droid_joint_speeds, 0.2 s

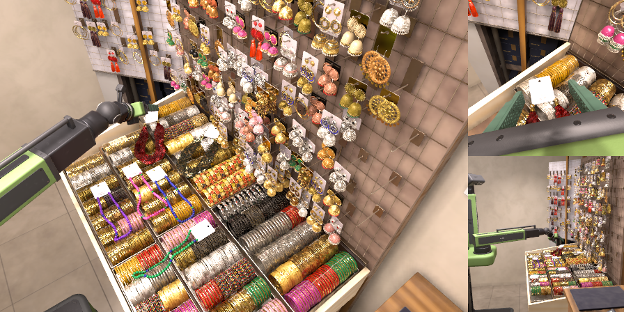R joints -24 123 21 -39 131, 797 393 929, 62 52 -59, 77 -56 31, 82. Torso joints 579. Camera 468 -665 1760, 40 57 -72, 81 -58 0

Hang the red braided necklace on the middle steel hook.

[0.00, 0.001, 0.00, 0.00, 0.00, 0.25, -0.017]
